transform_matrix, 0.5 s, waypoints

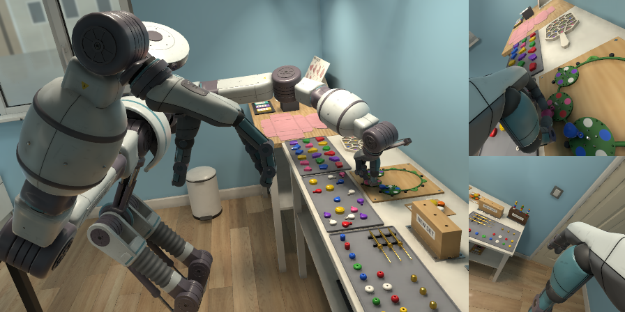R 475 -702 1300, 0 0 -100, 100 0 0, 119, tips 21 -14 152, 30 130 154, 6 130 155. L 823 62 875, 0 1 -100, 35 -94 -1, 7, tips 24 -38 134, 27 -74 136, 9 -56 79. Camera 611 -1231 1546, -19 91 -37, 98 15 -13
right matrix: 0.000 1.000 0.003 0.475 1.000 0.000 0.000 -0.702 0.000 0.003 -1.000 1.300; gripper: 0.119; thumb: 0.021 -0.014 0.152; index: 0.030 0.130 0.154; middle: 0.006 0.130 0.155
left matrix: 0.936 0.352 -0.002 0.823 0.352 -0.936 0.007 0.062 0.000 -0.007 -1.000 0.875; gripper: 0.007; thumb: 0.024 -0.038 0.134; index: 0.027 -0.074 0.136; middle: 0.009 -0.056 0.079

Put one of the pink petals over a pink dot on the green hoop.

right matrix: 0.000 1.000 0.003 0.476 1.000 0.000 0.000 -0.702 0.000 0.003 -1.000 1.300
left matrix: 0.930 0.367 -0.001 0.823 0.367 -0.930 0.006 0.062 0.002 -0.006 -1.000 0.871; gripper: 0.000; thumb: 0.025 -0.045 0.131; index: 0.028 -0.066 0.132
